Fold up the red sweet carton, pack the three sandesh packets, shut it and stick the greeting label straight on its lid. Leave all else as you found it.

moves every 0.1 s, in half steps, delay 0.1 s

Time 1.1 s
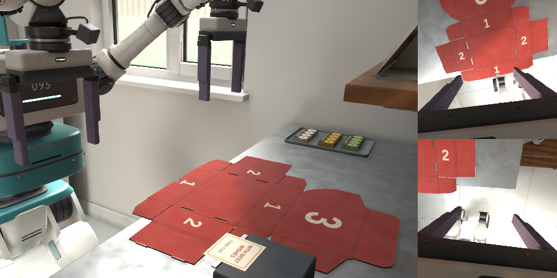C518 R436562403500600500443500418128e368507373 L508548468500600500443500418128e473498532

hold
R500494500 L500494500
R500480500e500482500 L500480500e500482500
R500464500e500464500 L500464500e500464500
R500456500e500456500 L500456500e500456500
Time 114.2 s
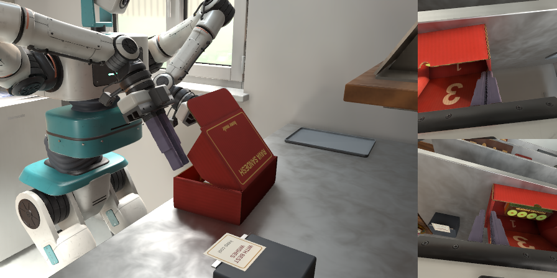C518 R486579431549584478540500591014e394505403 L523581483579546460544501590002e506497548

R516438452490436507500
R526432464488428506528
R532430475486424507500
R535428480484420508516
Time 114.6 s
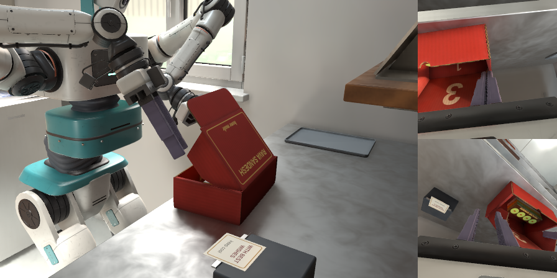C518 R488566420551586495497508600042e383510400 L523581483579546460544501590002e506497548

R538424496484418508500
R540422513486420507511
R542430530486426507500
R543442543488436506508
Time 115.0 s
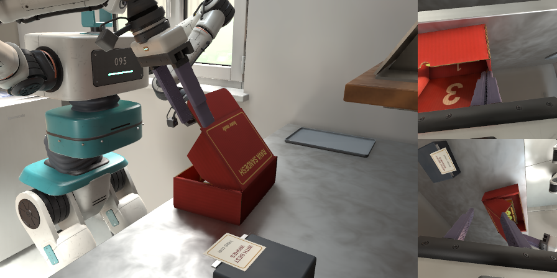C518 R496549419542590515440515579069e396506402 L522581483579546460544501590002e506497548

R545462565491452505500
R545482583494468501500e565474539
R540498592496480500500
R536506592497490499500
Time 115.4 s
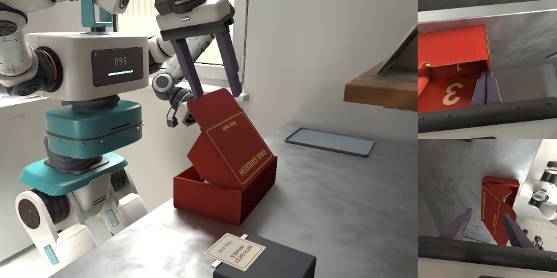C518 R506540433531592523414517549077e414500410 L522581483579546460544501590002e506497548

R528512576500496500500
R519510553
R510506529
hold
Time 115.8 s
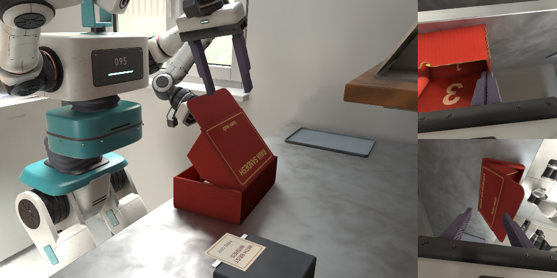C518 R512542450530593523412517544077e422498416 L523581483579546460544501590002e506497548

hold
hold
hold
hold
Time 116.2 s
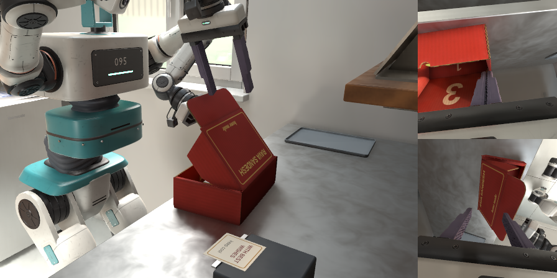C518 R512542451530593523412517544077e422498416 L522581483579546460544501590002e506498548

R481514507
R464526514
R468526512502498504500
R476526510504498507500
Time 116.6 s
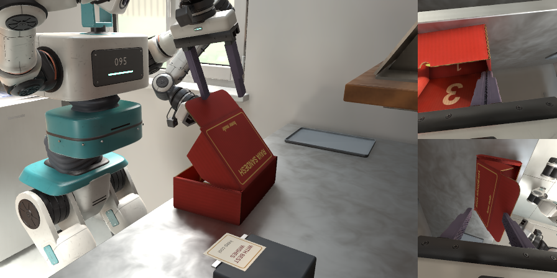C518 R508545453530592523412517544077e419499414 L522582483579546460545501590002e506498548

R480532510504500512500e501504497
R480538508506500515500e506506499
R486544507509498518500 L504498500501498502506
R493550504510498520500
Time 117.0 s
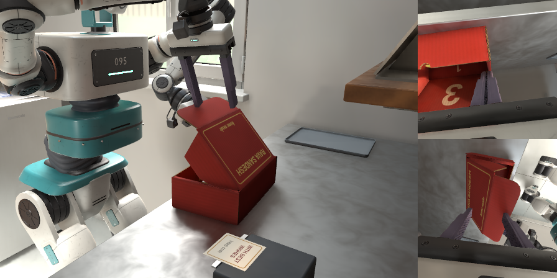C518 R504553455521594528411506545077e420502412 L522582483579546459545501589002e506498548

R498548501509500522500
R502544499509500522500
R505542497508500520500
R509538495506498517495 L502498499
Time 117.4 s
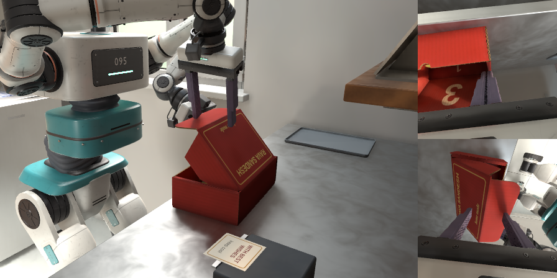C518 R504561455505593536411488545078e428507414 L522582482578547460545502589002e506498549

R509532495501498502500
R508526494492500484490
R505520493487502475500
R506520495485500476492
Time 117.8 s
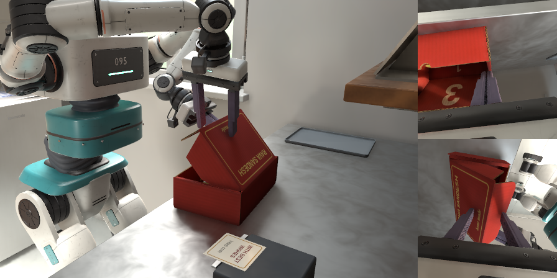C518 R506565454510594534411493544068e428508414 L523582482579547460545501590002e506498548

R508518494485500476500
R507516496487500475490e463490485
R508514494487500475500
R506512495488500477493
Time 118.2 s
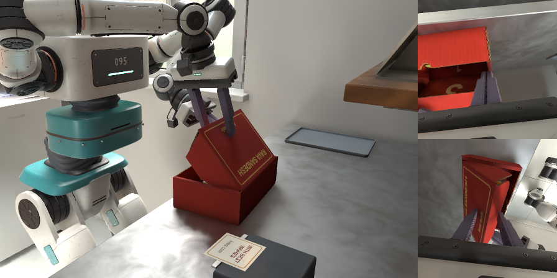C518 R507567453530592523412518544051e418506409 L522582482579547460545501589002e506498548

R509510495488500477500
R507510496490500480490 L501498502500498500511
R504508495494500488490 L500498500
hold
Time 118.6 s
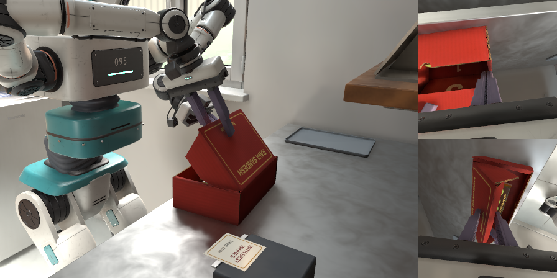C518 R509568453544588517416533542036e413505407 L522582483579547460545502590002e506498549

R499508498499500503500
hold
hold
R502506499501500502504 L498502501503500501500
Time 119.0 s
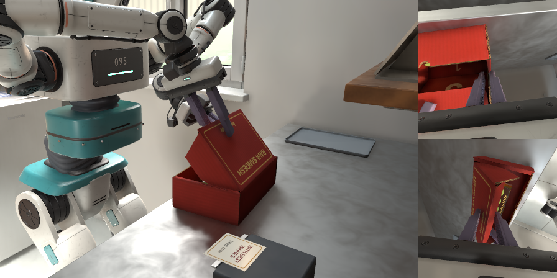C518 R509568453544588516416534542036e412505407 L523582482579547461544502590013e506498548

R500506500503500505500 L489502505504500507500
R498506501505500509500 L479500511508500516500
L469498523513500525500
R500506500498500501500 L465498532515500528500e501472554
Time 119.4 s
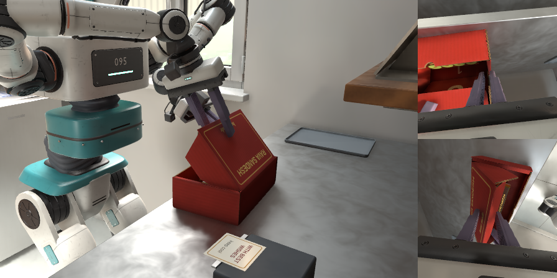C518 R508568453541589518415531543041e413506407 L519582484575555463544501590013e506496551

R496514500494500492500 L481496546512500523500e504476565
R490522503491500482500 L504496556507500514500e510486576
R487528505489500479500 L518498552505500509500e511494573
R487528505489500479500 L518498540503500505500e508498559
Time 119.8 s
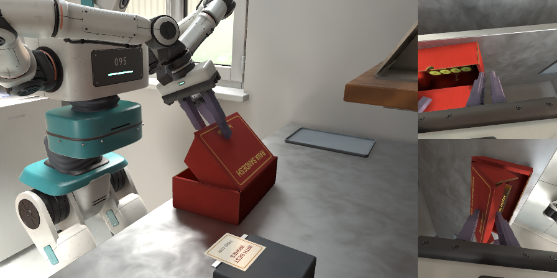C518 R506571454551585513419543541041e408506406 L517581496565569468544501590013e508492569

R488528504489500479500 L514498522
R488530504487500480500
R490530503487500480500
R490530503489500479500
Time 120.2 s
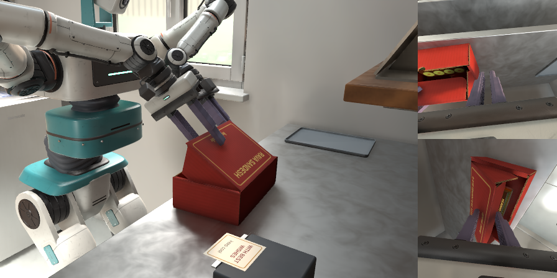C518 R504576455564577506427558536041e405506404 L519580499565569468544501590013e508492574

R490530503489500479500e501528488
R492528502492500484500e504526491
R494516501504500507500e502494504
R493504499515500533500e502472513
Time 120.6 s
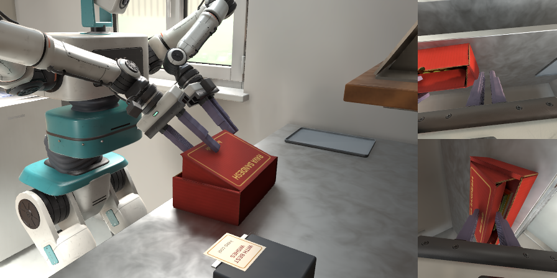C518 R502582456573568502435569532041e405512402 L519580499565569468544501590013e508491573

R494496501520502544500e512484510
R491498505525500548509
R485500510525500548500
R481500512524500546529
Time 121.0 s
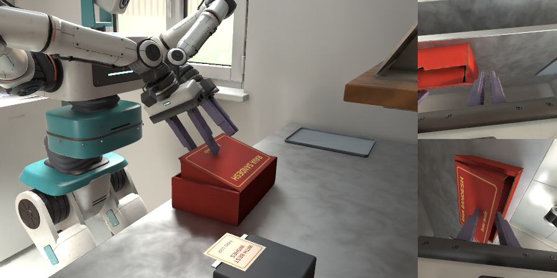C518 R500581456548586514418539541041e407508404 L519580499565569468544501590013e508491573

R480502513519498537500
R485506510513498525533
R491514505506500512500
R493524504
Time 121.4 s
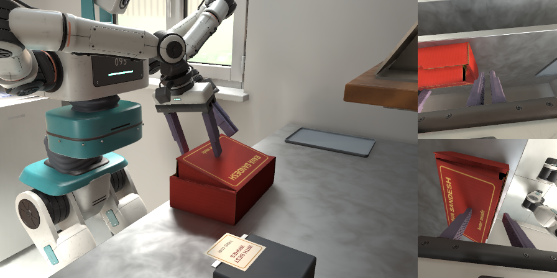C518 R497582458527593526411513544078e414510405 L519580499565569468544500590013e508491573

R493534504
R495534503
R496528502
R498522501
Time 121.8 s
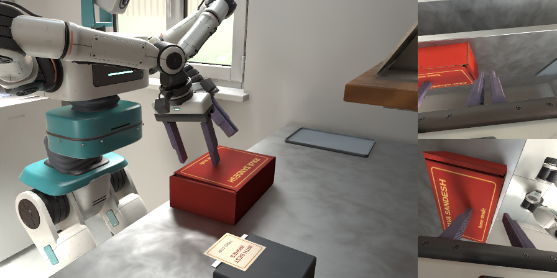C518 R496587459526593525411513544078e414512405 L519580499565569468544501590013e508492573

R498516501
hold
R497510499500500504500
hold
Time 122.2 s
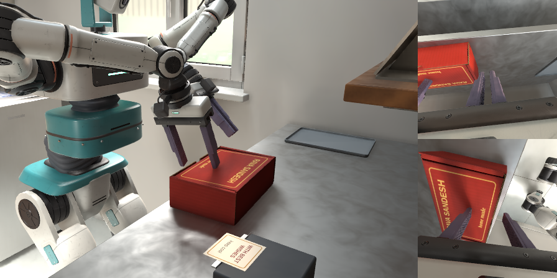C518 R496588459527593525411514544078e414513404 L519580499565569468544501590013e508492573

hold
R497500499 L512496494506514504503
R496488497 L527490486514530506497e497496555
R495476489 L536486483522542509500e489488562
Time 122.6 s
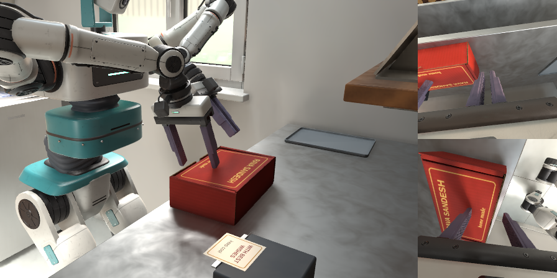C518 R496588459526593525411513544078e414513405 L522580498559573465553497585013e508491579

R489468479 L539484480525550510500e489492557
R486468469500500500492 L538484474524554508497
R485472454496502497500 L527488466522560507497
R483478437495504496500 L517492458520564508500e525538510
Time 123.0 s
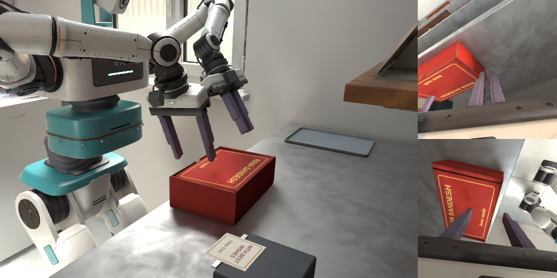C518 R493582454526593525411513544078e410512403 L529577493542582460579489561010e507491587

R483482419489504492500 L503496449517570507497e544568498
R492488396482508487491 L489502438514580506500e555594481
R500494381475510482483 L480506431510586506497e551598460
R503496370471512479500 L479508428503588505497
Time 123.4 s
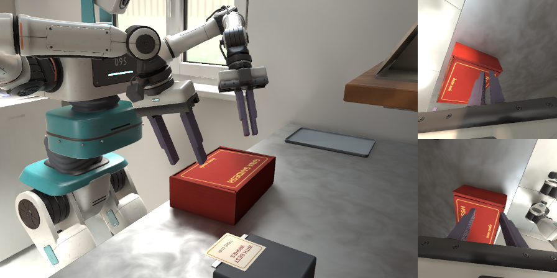C518 R491578434535593514415525547053e398513400 L529576481513589456599490508010e516504586

R506496367470514477491e442516492 L479508432498582505500
R505496365468514478500e447518493 L483506450496562505500
R505496365468514476491e453524495 L491502469496538502497
R506496367468514476500e457530495 L497500486497518499500
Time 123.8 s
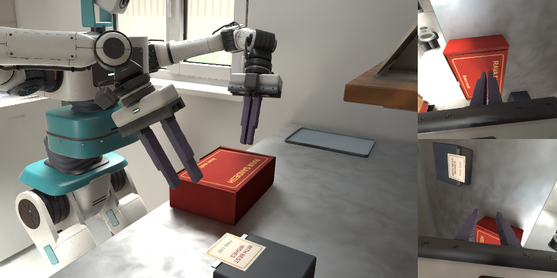C518 R492577404550586489426549546036e385517398 L525578468484588456590494457004e521518573

R508500372468514478495e464528496
R515512384470514477500e483522498
R522522408474512480500
R523526441481508485500
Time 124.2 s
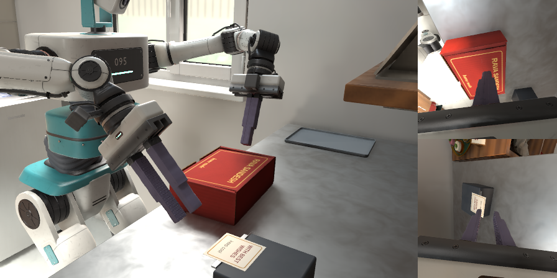C518 R494579377562571465441571539030e378523397 L524578467483588456588494453000e521520570

R519522472488506490500
R511512490494502496500
hold
hold
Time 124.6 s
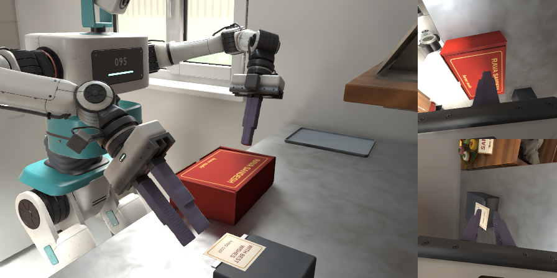C518 R497582371564564458446577535030e380525396 L524578467483588456588494453000e521520570

R507508496
R516514492
R526518484
R531518482
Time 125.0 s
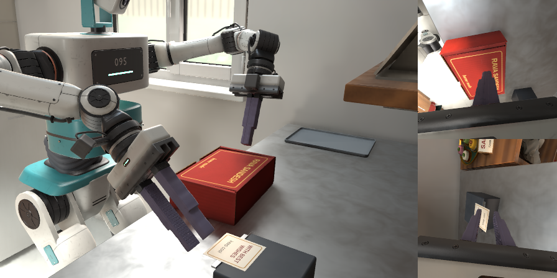C518 R500585369564564458446576535030e384525396 L524578467483588456588494453000e521520570

R526512484
R515506490
R506500495
hold
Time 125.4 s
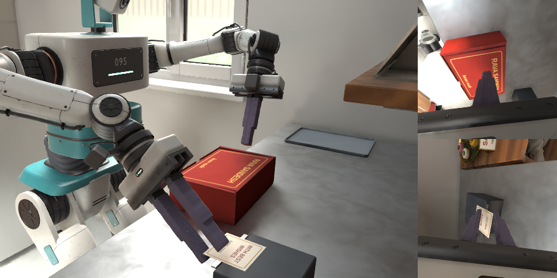C518 R504587367564564458446576535030e388525396 L524578467483588456588493453000e521520570

hold
R500500500500500500470
hold
hold
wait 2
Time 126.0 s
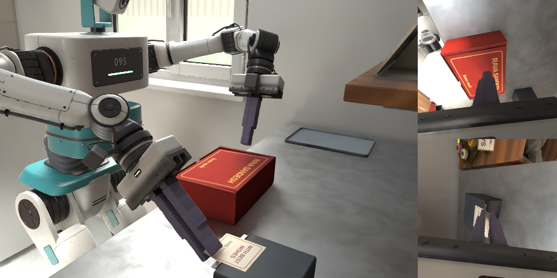C518 R504585367564564458446577535000e388525396 L524577467483588456588493453000e521520570

hold
hold
R504506500494500505500
R504502500487500509500
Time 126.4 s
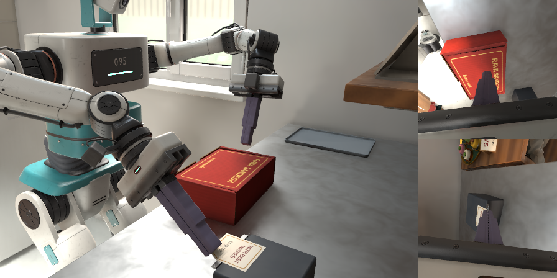C518 R504586367564564458446577534000e387525396 L524577467483588456588493453000e521520570

R506498499485500510500
R507496501487500509500
R507494501488500508500
R507492501491500505500
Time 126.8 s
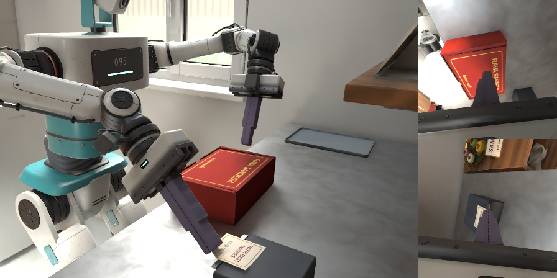C518 R504585367558564450439575526000e392523397 L524578467483588456588494453000e521520570

R507488501494500501500
R507486501
hold
hold
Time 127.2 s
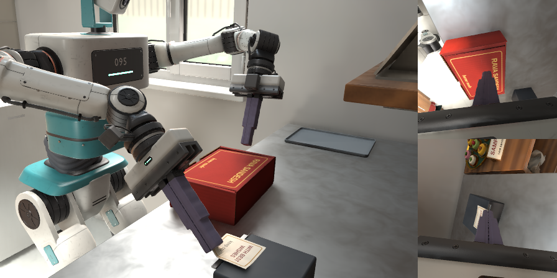C518 R505583367558563449439575524000e393522397 L524578467483588456588493453000e521520570

hold
R500500500
hold
hold
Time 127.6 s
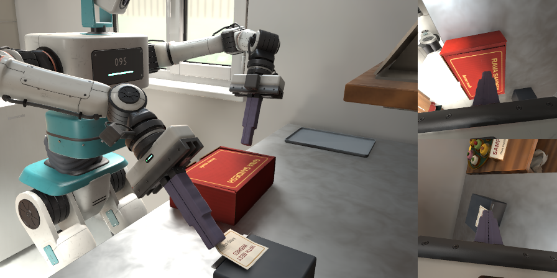C518 R505583367558563449439576524000e393522397 L524578467483588456588494453000e521520570

hold
R497498499
hold
hold
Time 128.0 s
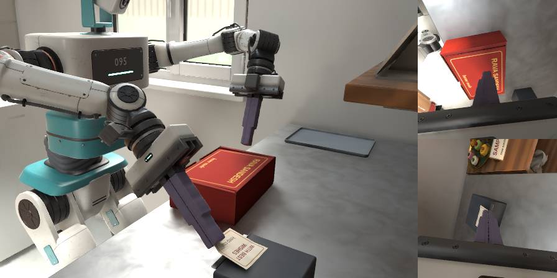C518 R504583367558563449439576524000e392522397 L524578467483588456588494453000e521520570

hold
R498492501505500497500
R494482505511500495500
R488472515515498490500e469492500
